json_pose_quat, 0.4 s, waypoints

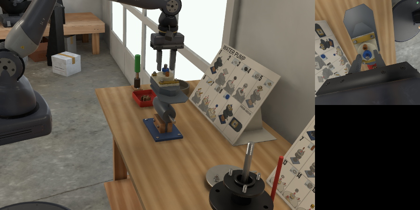R 566 -170 260, -1 0 -100, -98 22 1, 38. Base. Camera -101 -1210 700, 47 77 -43, 86 -51 4
{"arm": {"position": [0.566, -0.170, 0.260], "rotation": [0.004, 0.626, -0.780, -0.003], "gripper": 0.038}, "base": [0.000, 0.000, 0.000]}

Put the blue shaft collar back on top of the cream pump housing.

{"arm": {"position": [0.565, -0.169, 0.273], "rotation": [0.005, 0.621, -0.784, -0.003]}}
